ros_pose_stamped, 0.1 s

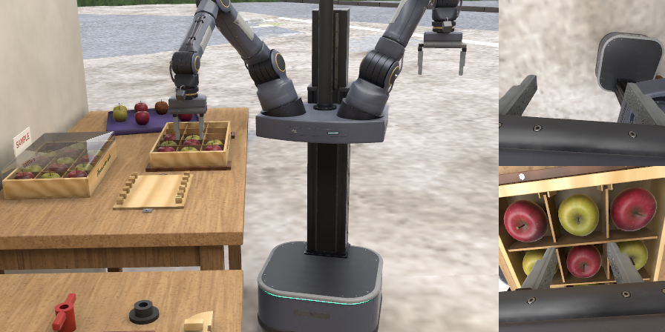R 531 -335 83, 0 0 -100, 23 -97 0, 62. L 253 400 251, 0 0 -100, 0 -100 0, 110. Base. Camera 2260 337 578, -92 -26 -31, -26 96 -3
right_pose: {position: {x: 0.5306, y: -0.3345, z: 0.0832}, orientation: {x: 0.993, y: 0.117, z: -0.002, w: 0.001}}
right_gripper: {position: 0.0623}
left_pose: {position: {x: 0.2526, y: 0.4004, z: 0.2510}, orientation: {x: -1.000, y: 0.000, z: 0.001, w: 0.000}}
left_gripper: {position: 0.1100}
base: {forward: 0.0000, left: 0.0000, turn_left: 0.000}

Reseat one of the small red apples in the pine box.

right_pose: {position: {x: 0.5322, y: -0.3341, z: 0.0715}, orientation: {x: 0.992, y: 0.126, z: 0.001, w: 0.000}}
base: {forward: -0.0002, left: -0.0001, turn_left: -0.001}
